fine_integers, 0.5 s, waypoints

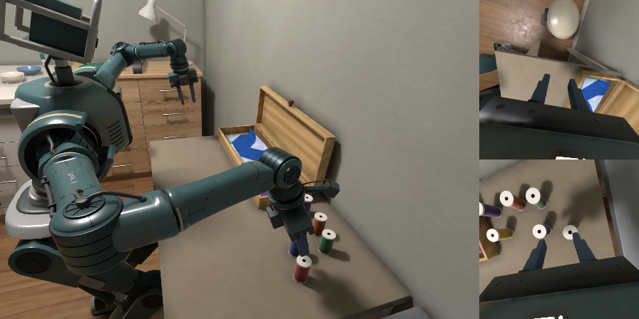R 506 -464 901, 34 0 -94, -8 -100 -3, 52. L 386 301 968, 17 0 -98, 98 0 17, 36. Base. Camera 230 -833 1354, 29 81 -51, 95 -30 5
50600,-46433,90146,-30803,1338,-5368,5154,38555,30105,96826,21306,21280,1852,3634,0,0,0

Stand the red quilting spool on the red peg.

50632,-49346,89388,-31032,-102,-5317,5154,38563,30105,96819,21308,21280,1853,3634,-5,-2,0
